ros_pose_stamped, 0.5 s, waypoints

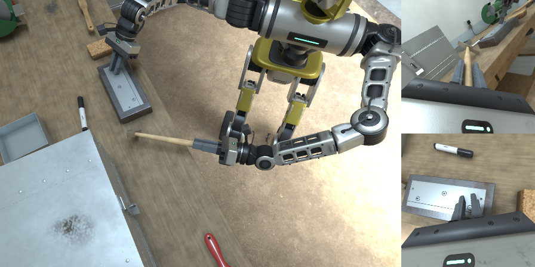R 300 -591 58, 55 -26 -79, -42 -91 1, 14. L 483 -233 61, 9 -100 2, -71 -8 -70, 20. Camera 803 -144 821, -42 -10 -90, -29 96 3
right_pose: {position: {x: 0.2999, y: -0.5907, z: 0.0580}, orientation: {x: 0.924, y: -0.202, z: 0.315, w: 0.073}}
right_gripper: {position: 0.0137}
left_pose: {position: {x: 0.4832, y: -0.2325, z: 0.0608}, orientation: {x: 0.300, y: -0.632, z: 0.672, w: 0.245}}
left_gripper: {position: 0.0200}

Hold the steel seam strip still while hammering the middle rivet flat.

right_pose: {position: {x: 0.2993, y: -0.5918, z: 0.0413}, orientation: {x: 0.930, y: -0.205, z: 0.299, w: 0.068}}
right_gripper: {position: 0.0142}
left_pose: {position: {x: 0.5062, y: -0.2331, z: 0.0493}, orientation: {x: 0.412, y: -0.566, z: 0.615, w: 0.362}}
left_gripper: {position: 0.0000}
